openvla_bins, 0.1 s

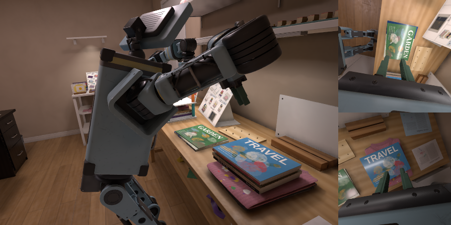R 281 -41 729, 48 87 8, 12 3 -99, 30. L 120 -167 1102, 8 95 31, 94 -17 30, 30. Base. Camera 535, -7 -95 -31

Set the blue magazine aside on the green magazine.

128 128 128 128 128 128 69 128 128 128 128 128 128 71 128 123 127
